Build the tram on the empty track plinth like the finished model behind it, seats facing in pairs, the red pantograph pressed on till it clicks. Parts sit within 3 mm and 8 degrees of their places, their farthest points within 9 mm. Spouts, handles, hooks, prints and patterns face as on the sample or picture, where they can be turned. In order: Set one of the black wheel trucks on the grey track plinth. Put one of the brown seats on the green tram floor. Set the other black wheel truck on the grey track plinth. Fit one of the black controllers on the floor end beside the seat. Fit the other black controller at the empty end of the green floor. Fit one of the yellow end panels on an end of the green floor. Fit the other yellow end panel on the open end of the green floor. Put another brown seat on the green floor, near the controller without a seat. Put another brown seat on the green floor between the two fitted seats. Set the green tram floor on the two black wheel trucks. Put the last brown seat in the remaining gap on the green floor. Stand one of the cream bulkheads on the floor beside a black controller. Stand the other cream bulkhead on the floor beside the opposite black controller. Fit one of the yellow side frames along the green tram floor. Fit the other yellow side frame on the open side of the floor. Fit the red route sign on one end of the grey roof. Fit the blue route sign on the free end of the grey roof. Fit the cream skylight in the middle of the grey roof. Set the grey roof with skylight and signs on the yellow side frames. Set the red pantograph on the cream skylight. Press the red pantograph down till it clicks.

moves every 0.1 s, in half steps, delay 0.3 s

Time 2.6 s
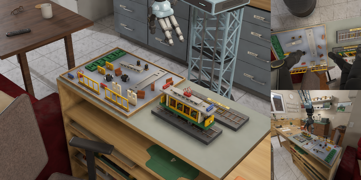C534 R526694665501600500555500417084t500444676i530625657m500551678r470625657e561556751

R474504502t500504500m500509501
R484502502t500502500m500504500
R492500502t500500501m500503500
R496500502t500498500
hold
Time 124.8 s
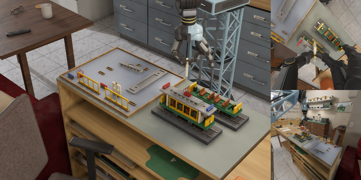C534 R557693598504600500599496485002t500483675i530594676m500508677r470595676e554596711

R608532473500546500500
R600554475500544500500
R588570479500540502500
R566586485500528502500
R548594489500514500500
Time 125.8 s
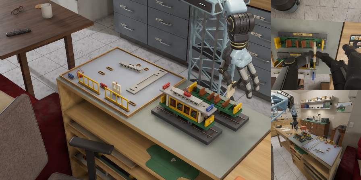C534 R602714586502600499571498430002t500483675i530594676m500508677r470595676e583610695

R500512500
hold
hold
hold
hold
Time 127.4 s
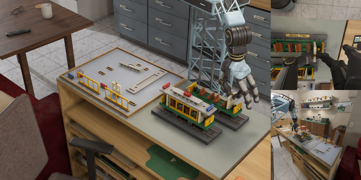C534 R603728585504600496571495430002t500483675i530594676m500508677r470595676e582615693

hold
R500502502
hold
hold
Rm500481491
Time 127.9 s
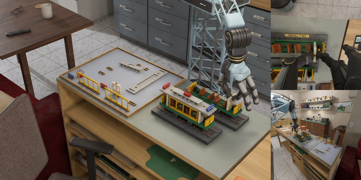C534 R603730585504600496571495430002t500483675i530594676m500508677r470595676e582616692

Rt500506498m500490496
R500498500t500499500m500499500
Rm500501500
hold
Rt500499500
Ri500502499m500502500r500502499
R500494500t500494500i500506498m500506500r500505497
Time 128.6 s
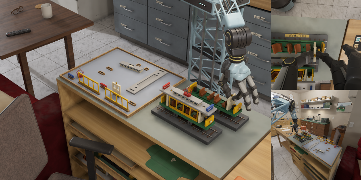C534 R603730585504600496571495430005t500481675i530594676m500510678r470595676e582616692

R500488500t500489500i500515492m500514500r500515492
R500470502t500488500i500517490m500515500r500517490
R496450502t500492500i500516490r500520487
R486422506t500497500i500513491r500515489
R470406510500502500500i500510492r500510492e476450528
R444412521500506500500t500502500i500508494r500506496
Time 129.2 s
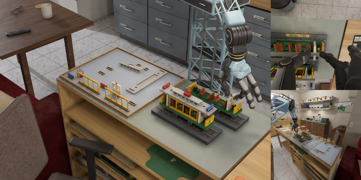C534 R603726585504600496571495430030t500470675i530610668m500524678r470610668e582615693

R418432531500514500500
R400458537500526500500
R392474541500536498500
R390490543502540498500
R388500543502542500500
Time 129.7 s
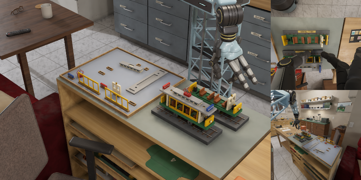C534 R590707590503600495566494425033t500470676i530625657m500527678r470625657e576602701

R390508541500544500500i500501499
R390512541500544500500
R390514543500544500500
R390518541500542500500
R392520541500542500500
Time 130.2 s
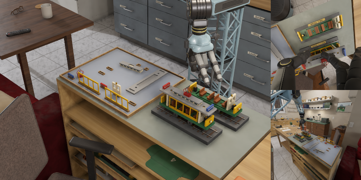C534 R562706601502600494534493406033t500470675i530624658m500527678r470624657e564591710

R392522541500542500500
R392524541500544502500
R392524541500544502500
R392524541500542500500
R392524541500542500500
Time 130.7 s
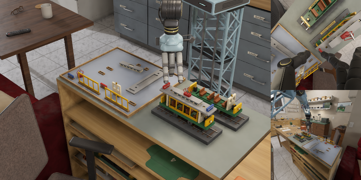C534 R534711612500600493497493400033t500470675i530623658m500527678r470624657e555588716

R392522541500542500500
R392522541500544502500
R392524541500544502500
R392530539500542500500
R398536537500538500500
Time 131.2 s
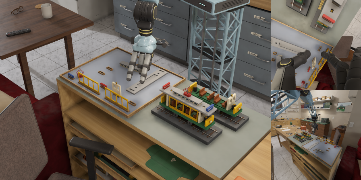C534 R507717622498600493460493409033t500470675i530623658m500527678r470624657e546590720

R406542537500532502500
R424548529500520502500
R444550521
R468544512500502500500
R486532506
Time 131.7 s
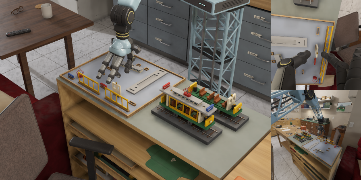C534 R481726632495600495432493427033t500470675i530623658m500527678r470624657e537597721

R498520502
R498512502
hold
hold
hold
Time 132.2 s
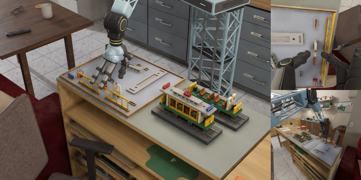C534 R475735635495600495430493429033t500470675i530623658m500527678r470624657e532604720

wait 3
R502508500t500503500m500497500
R502516498t500504500m500495500
R500524498500500502500t500504500
R500524498t500504500m500495500
R500524500t500504500m500495500
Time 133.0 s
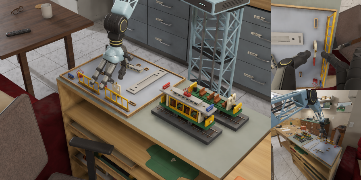C534 R475736635495600495430493429030t500472675i530623658m500526678r470624657e531604719

R500520500t500504500m500495500
R500516500t500504500m500495500
R500510500t500504500m500495500
Rt500504500m500495500
Rt500504500m500495500
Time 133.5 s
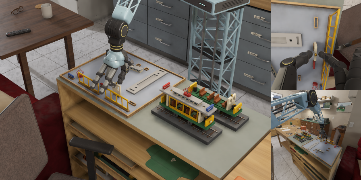C534 R475742634494600495430493429018t500477675i530623658m500519678r470624657e531608718

Rt500504500m500495500
Rt500504500m500495500
Rt500499500m500499499
Rt500504498i500499500m500491496r500497502
Rt500510496i500496504m500483492r500493506
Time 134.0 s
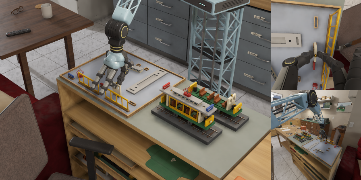C534 R475743634494600495430492429006t500483676i530623658m500512678r470624657e531609717

Rt500514494i500493506m500480490r500492506
Ri500492506r500492506
Ri500492506m500480491r500492506
R500498500i500494505r500492505
R502480500i500494504r500492505
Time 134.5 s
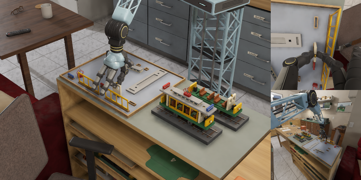C534 R475743634494600495430492429002t500484675i530617663m500509677r470617663e531609717

R504458500i500496502r500492505
R516432498r500492505
R532416496500496500500r500492505
R556414491500482500500r500492504
R574420487502468498500
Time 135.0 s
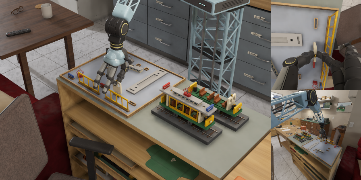C534 R475738634494600495430492429002t500484675i530604673m500509678r470605671e532606718

R586432485502458498500
R590440485502452498500
R596446485502450500500r500498501
R598450483502448500500
R602454481502448498500
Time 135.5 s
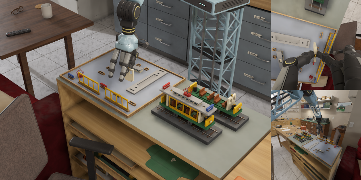C534 R492718631496600494449493414002t500484675i530602674m500509678r470596676e540591723

R600456483502450498500
R600456483500450498500
R602458483502450500500
R604462483502450500500
R604468481502450500500
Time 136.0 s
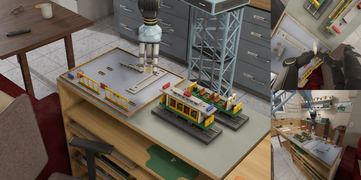C534 R517706626499600494492494401002t500484675i530602674m500509678r470595677e548581727

R604474481500450498500
R606482481500450498500
R608498481502450500500
R606516483502450500500
R596542485502454500500
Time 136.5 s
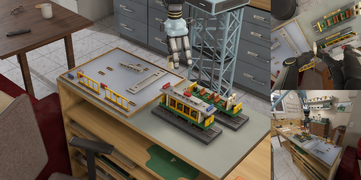C534 R544697621501600494536494407002t500484675i530602674m500509678r470594677e555576727

R580564487500462500500
R562582489500476500500
R540588492500488500500
R522582498
R508568500
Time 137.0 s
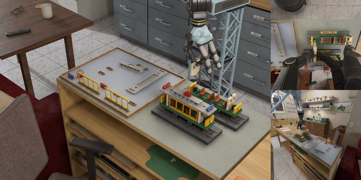C534 R568707617502600497569496428002t500484675i530602674m500509678r470594677e560580721

R504548500498500498500
R502532502
R500516500
R500508502
R500504500
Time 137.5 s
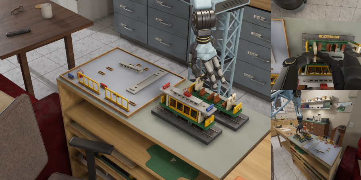C534 R573724616503600497572496430002t500484675i530602674m500509678r470594677e561589713

hold
hold
hold
R500502502498500500500
R496506504496500498500
R494508504494500496500
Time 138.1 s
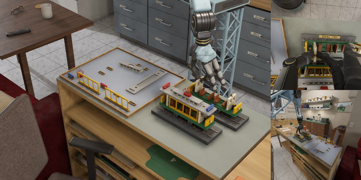C534 R573726616503600497571496430002t500484675i530602674m500509678r470594677e561591712

R494508502
R496508500498500498500e484506502
R500510500
R498510500
R500510500
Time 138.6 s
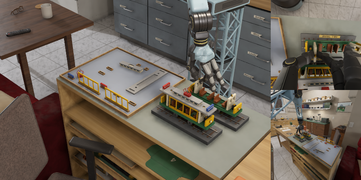C534 R572728616505600494571492430002t500484675i530602674m500509678r470594677e559590713

R500510502
R500510502
R500504502
hold
R500500500
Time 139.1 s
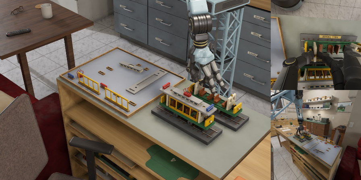C534 R572730616505600494571492430002t500484675i530602674m500509678r470594677e557592712

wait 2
Rt500512495i500506497m500481491
R500498500t500506498i500503498m500491496
Rt500499500i500499500m500499500
Ri500496503m500501500
Ri500496503
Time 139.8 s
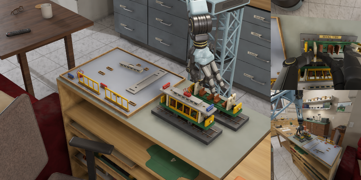C534 R572731616505600493571492430002t500484675i530603674m500509678r470594677e557592712

Rt500499500i500496503
R500498500t500498500i500503498m500502500r500504498
R500494500t500494500i500508495m500507500r500509496
R500488500t500490500i500512492m500513499r500517491
R500472502t500490500i500511492m500512500r500516490
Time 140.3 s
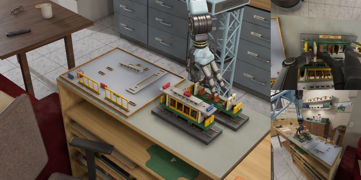C534 R572730616505600494571492430006t500482675i530601675m500511678r470594677e557592712

R496456502i500510493r500517487
R474442508t500498500i500512491r500513490
R448440513500498500500i500510492r500510492
R418458521500488500500t500501500i500506494
R402484525500478498500
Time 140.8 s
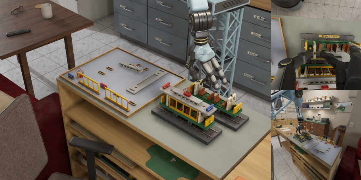C534 R572725616505600493571492431029t500472675i530614666m500524678r470614665e558589714

R390504527502470500500i500503497r500501499
R390510527502462500500r500501499
R390512527500458500500
R390512527500458500500
R388512525500458500500i500505496
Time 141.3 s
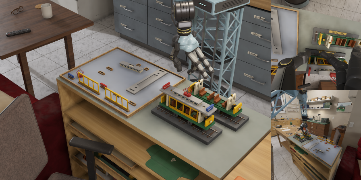C534 R554717621506600494578492438030t500472675i530620661m500525678r470624658e546586723

R394512525500458500500
R392514527500458500500i500502498
R392514527500460500500
R390512527500460502500
R390512527500458502500
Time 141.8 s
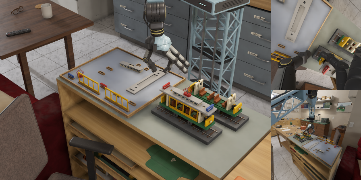C534 R524720629507600497596492475030t500472675i530624657m500525678r470625657e528593730

R390512527500458502500
R392514527500458500500
R392514525500458502500
R392512527500458502500
R392512527500458502500
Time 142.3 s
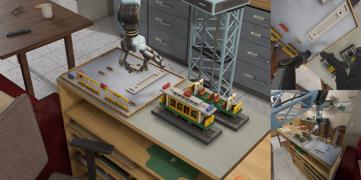C534 R499723635508600500599493508030t500472675i530624657m500525678r470625657e514604737

R392512527500458502500
R390514527500460502500
R394514525500460502500
R398518525500464502500
R404522523500470502500
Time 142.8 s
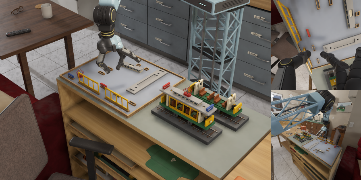C534 R468727643506600503588493548030t500472675i530624657m500525678r470625657e503616741

R420528519500482502500
R442532513500492502500
R466530508500498502500
R484526504
R494518502
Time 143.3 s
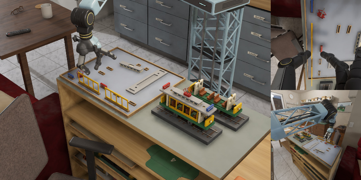C534 R443732650505600505571493570030t500472675i530624657m500525678r470625657e497632741

R498510500
R500502500
hold
R500500500
hold
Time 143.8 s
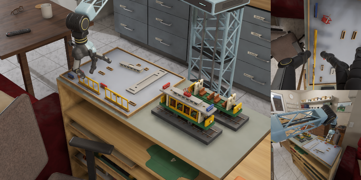C534 R438737651505600505570493571030t500472675i530624657m500525678r470625657e497638740

R500502500m500499500
R502506500t500504500m500495500
R502514500
R500520500m500495500
R500524500t500504500m500495500
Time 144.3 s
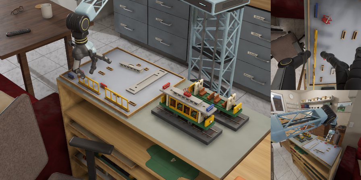C534 R438738651504600505570493571030t500472675i530624657m500525678r470625657e497638740

R500522500m500495500
R500520502t500504500m500495500
R500514502t500504501m500495500
R500510502m500495500
R500504500t500504500m500495500
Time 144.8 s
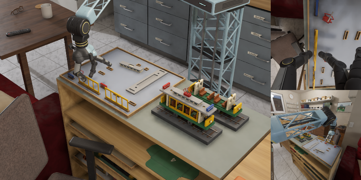C534 R438742651505600505570493571018t500477675i530624657m500518678r470625657e496640739

Rt500505500m500495500
Rt500505500m500495500
Rt500505500
Rt500501499m500498499
Rt500505497i500498502m500491495r500497503
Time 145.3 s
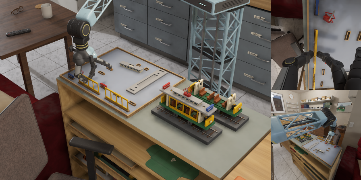C534 R438745651504600505570493571004t500482676i530624657m500510678r470625657e496642739

Rt500510495i500493506m500483491r500494505
Rt500514494m500478489r500493506
Ri500492506m500480490r500492506
Ri500492506r500492506
R500496500i500492506r500492506
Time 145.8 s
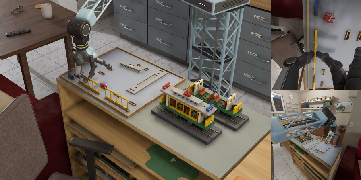C534 R438745651504600505570493571000t500485675i530622659m500508677r470622659e496642739

R500480500i500492505r500492505
R500458500i500492505r500492505
R506428498i500492505r500492505e500462512
R514408496i500492504r500492505
R528398488r500492504
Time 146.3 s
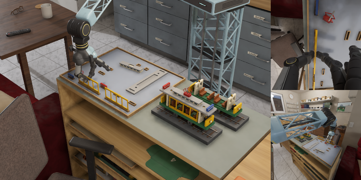C534 R438744651505600505570493571000t500486675i530610669m500507677r470610668e496641739

R546400482
R564410475i500495502r500496502
R574420473r500497501
R586436469500498498500
R592450465498498498500
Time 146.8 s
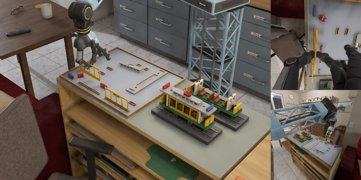C534 R442724650504600505570494571000t500486675i530599674m500507677r470599675e498627742

R598462463498500498500
R602470463
R606478461
R604484461498500498500e526476482
R604488459
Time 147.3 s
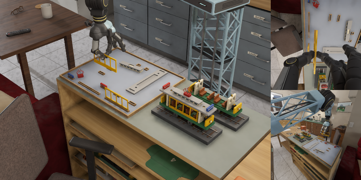C534 R465706640504600504570494571000t500486675i530595676m500507677r470595676e506611741

R604492461
R606496461
R606500461498500498500
R604504461
R604506461
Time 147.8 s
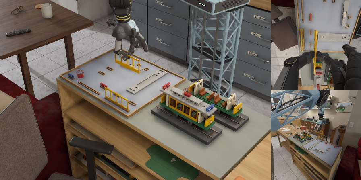C534 R492702630505600503570495571000t500486675i530595676m500507677r470595676e514604737

R608506459
R608506459498500498500
R604506461
R602508463e536506466
R604510461498500500500e538508464
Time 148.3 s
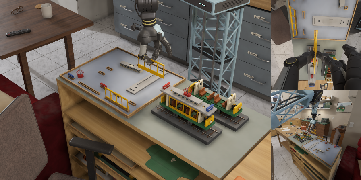C534 R519703619505600502570495571000t500486675i530595676m500507677r470595676e524601728

R606512461
R606514461
R604520461498500498500
R600526461496500498500
R598534463
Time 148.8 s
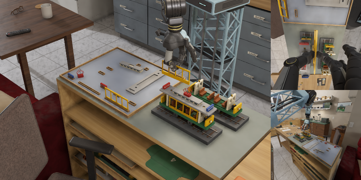C534 R543705610506600501570495571000t500486675i530595676m500507677r470595676e534603718

R592546467
R580556471
R556558479
R536554486
R518542494
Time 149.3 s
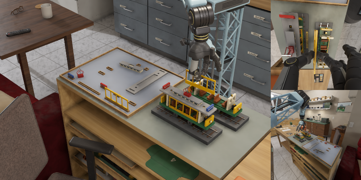C534 R571714599507600499570496571000t500486675i530595676m500507677r470595676e547609707

R508532498
R502518500
R500510502
R500504500
hold
